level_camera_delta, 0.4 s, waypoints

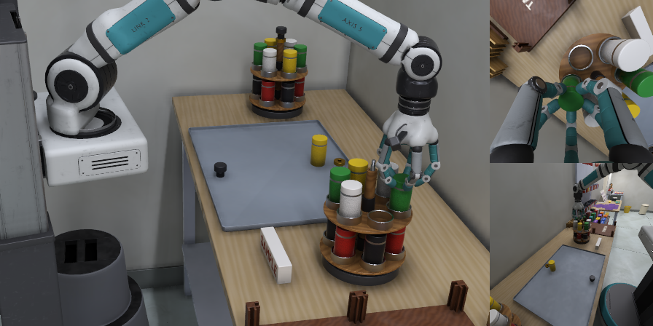R 338 652 1213, 1 100 0, -12 0 99, 35, tips 0 -26 145, 24 -8 145, 15 20 145, -15 21 145, -25 -8 145. Base. Camera 873, 1 46 89, 100 -3 0

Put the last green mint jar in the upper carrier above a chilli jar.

R499506496500500500486t500501500i498501499m499499499r501499499l502501499 B500500500
